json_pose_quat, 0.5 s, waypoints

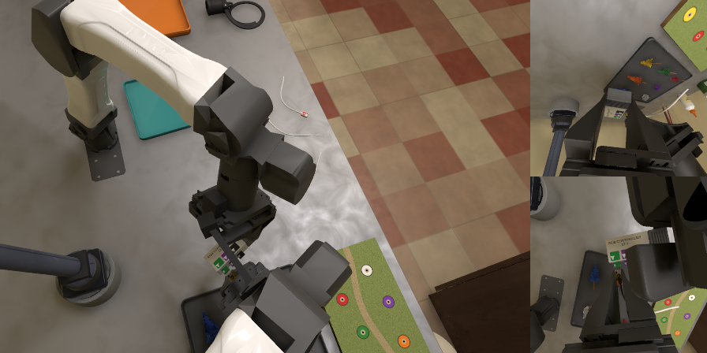R 238 -104 139, -6 30 -95, 89 45 9, 10. L 286 -35 135, -25 -35 -90, 40 -88 24, 36. Camera 209 -220 733, 20 40 -89, 94 -33 7
{"right": {"position": [0.238, -0.104, 0.139], "rotation": [0.107, -0.513, -0.844, -0.115], "gripper": 0.010}, "left": {"position": [0.286, -0.035, 0.135], "rotation": [0.154, 0.957, 0.186, -0.159], "gripper": 0.036}}

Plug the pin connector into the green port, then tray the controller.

{"right": {"position": [0.234, -0.099, 0.139], "rotation": [0.106, -0.508, -0.847, -0.112], "gripper": 0.000}, "left": {"position": [0.283, -0.032, 0.134], "rotation": [0.148, 0.957, 0.188, -0.165], "gripper": 0.026}}
